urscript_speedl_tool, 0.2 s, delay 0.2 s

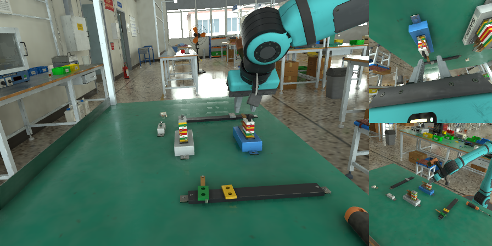R 152 187 632, -1 80 60, -100 0 -2, 32. Base. Camera 314, -2 33 94, 100 6 0

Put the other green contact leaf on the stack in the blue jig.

speedl(in_tool([0.155, 0.121, -0.114, 0.03, -0.01, 0.04]), a=5)
rq_move(180)
set_base([0.000, 0.000, 0.00])
